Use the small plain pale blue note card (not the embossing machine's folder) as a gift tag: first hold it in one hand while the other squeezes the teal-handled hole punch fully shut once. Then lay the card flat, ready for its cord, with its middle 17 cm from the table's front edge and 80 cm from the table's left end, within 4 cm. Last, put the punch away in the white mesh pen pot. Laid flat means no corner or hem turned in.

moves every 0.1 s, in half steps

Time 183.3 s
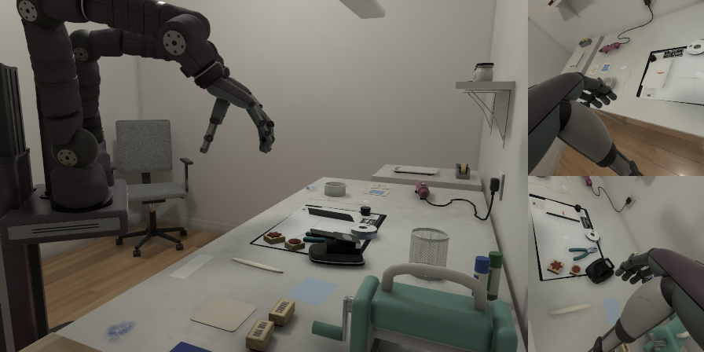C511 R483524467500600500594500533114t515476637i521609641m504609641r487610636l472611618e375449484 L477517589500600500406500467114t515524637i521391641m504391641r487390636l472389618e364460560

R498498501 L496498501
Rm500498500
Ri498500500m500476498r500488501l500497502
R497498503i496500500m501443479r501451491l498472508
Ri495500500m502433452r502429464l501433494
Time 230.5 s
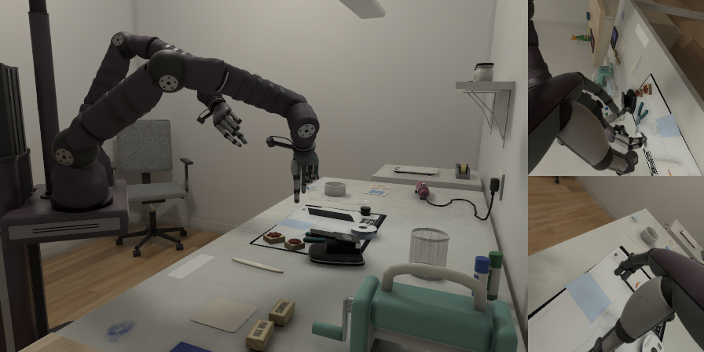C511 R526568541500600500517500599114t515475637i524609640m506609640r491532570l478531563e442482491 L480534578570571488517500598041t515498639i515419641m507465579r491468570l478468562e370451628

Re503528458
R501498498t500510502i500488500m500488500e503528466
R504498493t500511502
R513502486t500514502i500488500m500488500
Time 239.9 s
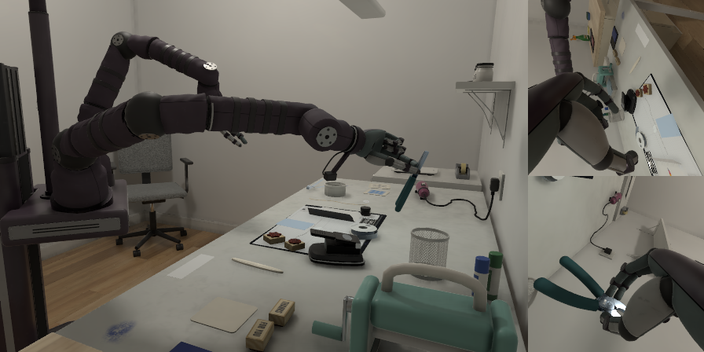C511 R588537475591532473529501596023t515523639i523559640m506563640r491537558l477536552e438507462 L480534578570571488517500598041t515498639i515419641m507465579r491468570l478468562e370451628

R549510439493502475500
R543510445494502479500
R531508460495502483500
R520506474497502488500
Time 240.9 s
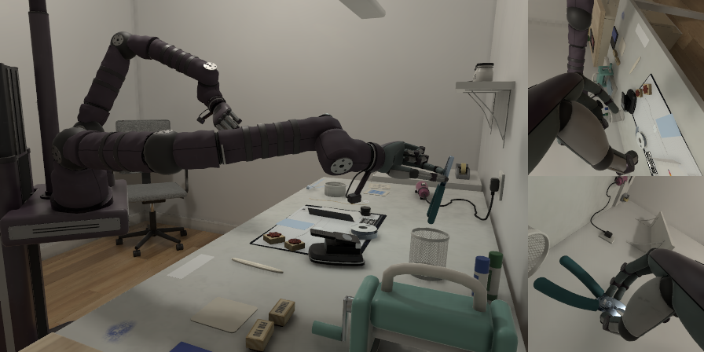C511 R597539465594518470530500595023t515523639i523559640m506563640r491537558l477536552e445527466 L480534578570571488517500598041t515498639i515419641m507465579r491468570l478468562e370451628

hold
hold
R497494503
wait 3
R499502502
R501510502501500502500
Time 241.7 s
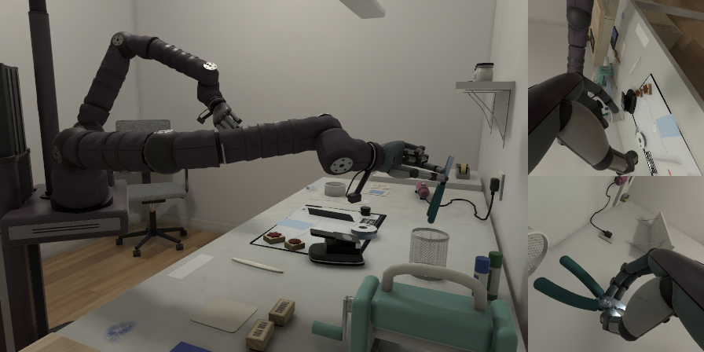C511 R597539465594518470530500595023t515523639i523559640m506563640r491537558l477536552e446527466 L480534578570571488517500598041t515498639i515419641m507465579r491468570l478468562e370451628

R504524501499500504500
R504534501499500504500
R505544503499500504500
R501548502
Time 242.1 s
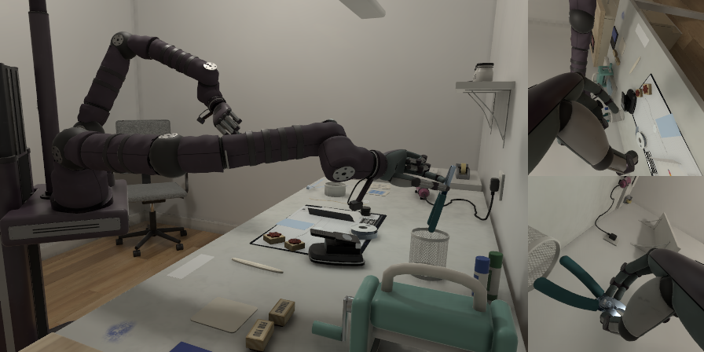C511 R598545465593521470530501595023t515523639i523559640m506563640r491537558l477536552e448529470 L480534578570571488517500598041t515498639i515419641m507465579r491468570l478468562e370451628

R499554502
R495554504
R492554502
R492552502
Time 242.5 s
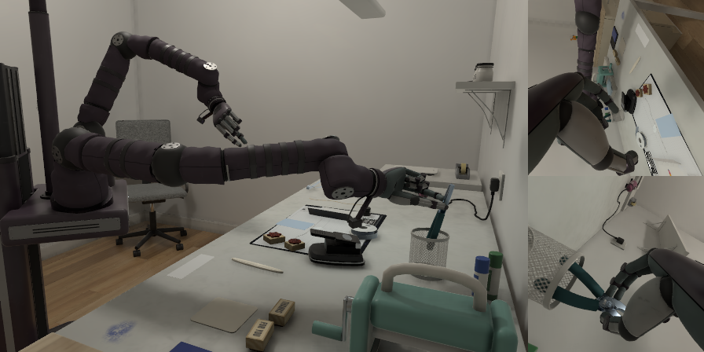C511 R598556465593521470530502595023t515523639i523559640m506563640r491537558l477536552e448535470 L480534578570571488517500598041t515498639i515419641m507465579r491468570l478468562e370451628

R490552503
R490548503
R492538502
R495524504
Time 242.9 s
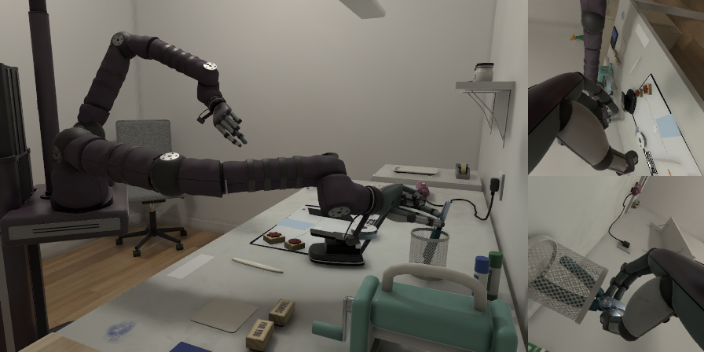C511 R597566465593521470530502595023t515523639i523559640m506563640r491537558l477536552e447540470 L480534578570571488517500598041t515498639i515419641m507465579r491468570l478468562e370451628

R495512504
hold
R496498501
hold
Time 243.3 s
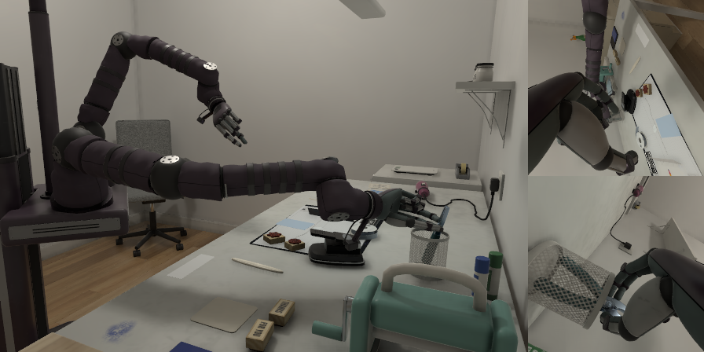C511 R597568465593521470530502595023t515523639i523559640m506563640r491537558l477536552e447542470 L480534578570571488517500598041t515498639i515419641m507465579r491468570l478468562e370451628

hold
Rt501519495i499491497m499489496
Rt500506499i500497499m500496499
Rt500499500i500501500m500501500
Rt500497500i500503500m500503500
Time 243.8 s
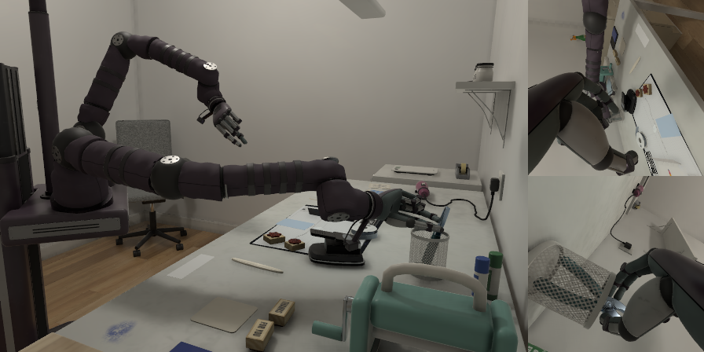C511 R597568465593521470530502595026t515521640i524560640m506564641r491537558l477536552e447542470 L480534578570571488517500598041t515498639i515419641m507465579r491468570l478468562e370451628

Rt500496500i499505500m500505500
Rt500493500i500509500m500508500r500498505l501498504
Ri500509500m500504500r500498506l501496507
Rt500497500i501505500m500501500r500498506l501497508
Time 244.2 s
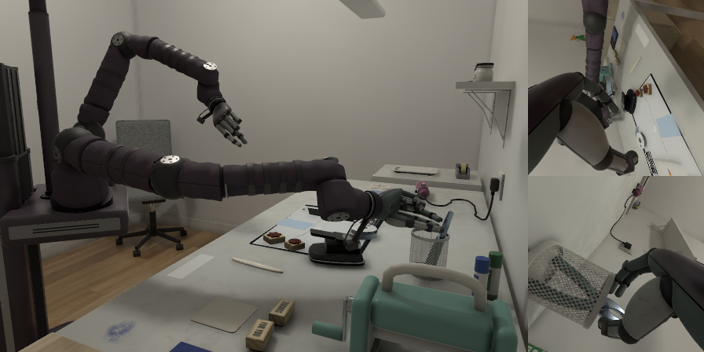C511 R597568465593521470530502595040t515515640i523569640m506571641r491535562l478534555e447542470 L480534578570571488517500598041t515498639i515419641m507465579r491468570l478468562e370451628

Ri500501500r500498506l500499506
R490492503r500498506l500499504
R485486506r500498505
R475476509
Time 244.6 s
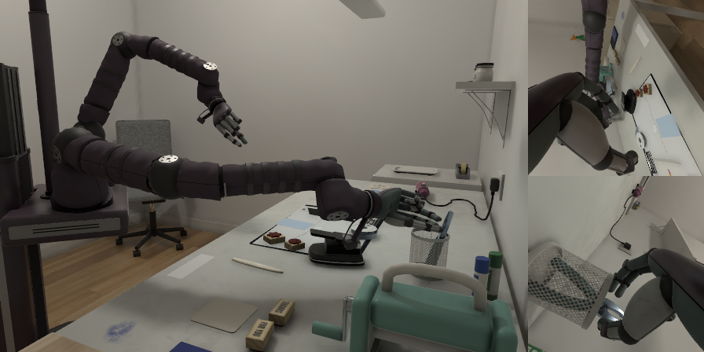C511 R596567465593521470530502595041t515514640i523570640m506570641r491532569l478532562e446541468 L480534578570571488517500598041t515498639i515419641m507465579r491468570l478468562e370451628

R466468511501500502500l500500501
R458452514502500506500
R454436515503500510500t500494500i500506500m500506500
R451418518504498513500
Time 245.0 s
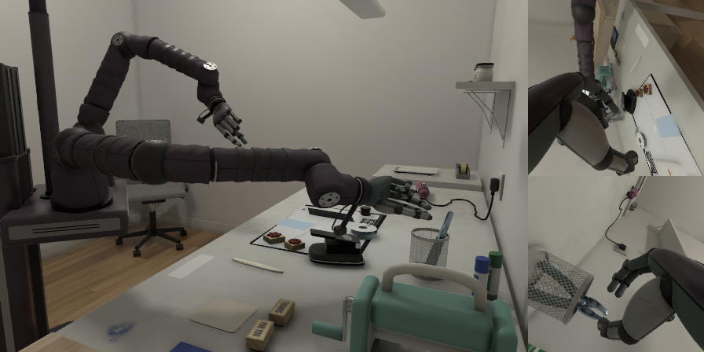C511 R590559468592524470530502595043t515513640i523571640m506571641r491532570l478532563e440528459 L480534578570571488517500598041t515498639i515419641m507465579r491468570l478468562e370451628

R447408517507498519500
R437402519508500523500m500501500
R427402522509500525500
R422406526507500525500
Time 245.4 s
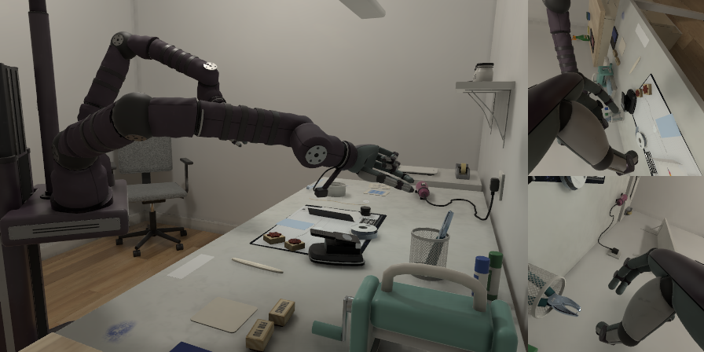C511 R579543471589537472530501596052t515509640i523576640m506576641r491532570l478532563e432504457 L480534578570571488518500598041t515498639i515419641m507465579r491468570l478468562e370451628

R422414526507500525500e448400506
R437430521506500521500
R455450517504500515500
R475472509
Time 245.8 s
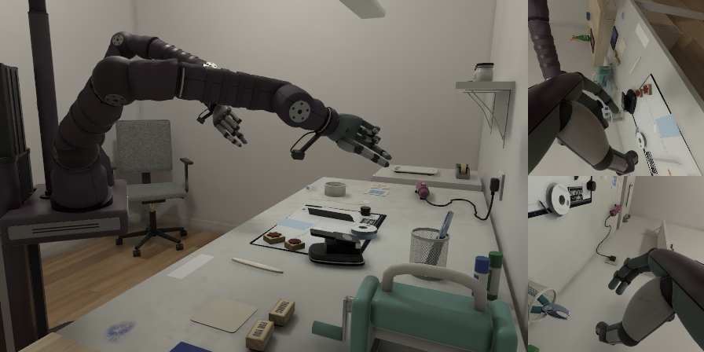C511 R567531475583549473530502595052t515509640i523576640m506575641r491532570l478532563e424488458 L480533578570571488517500598041t515498639i515419641m507465579r491468570l478468562e370451628

hold
hold
hold
hold
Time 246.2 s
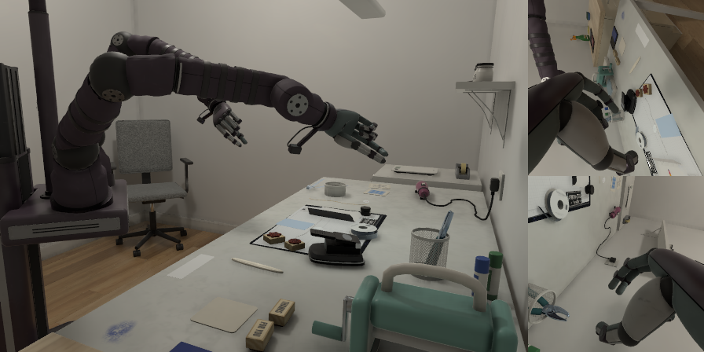C511 R566530475582550474529502596052t515509640i523576640m506575641r491532570l478532563e423487458 L480534578570571488517500598041t515498639i515419641m507465579r491468570l478468562e370451628

hold
hold
R498498501
hold
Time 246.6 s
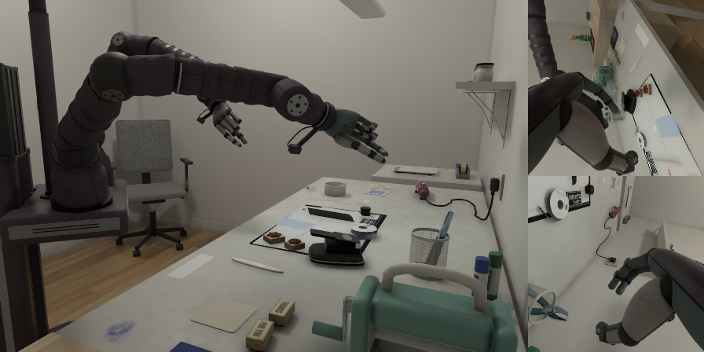C511 R566530475582550474529502596052t515509640i523576640m506575641r491532570l478532563e423487458 L480534578570571488517500598041t515498639i515419641m507465579r491468570l478468562e370451628

hold
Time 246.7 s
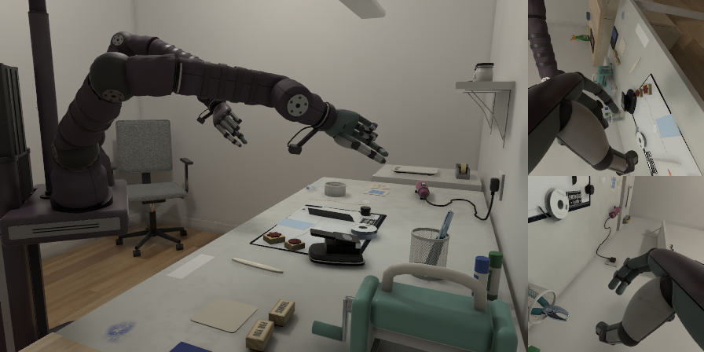C511 R566530475582550474529502596052t515509640i523576640m506575641r491532570l478532563e423487458 L480534578570571488517500598041t515498639i515419641m507465579r491468570l478468562e370451628

R498496501
hold
hold
hold
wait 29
done
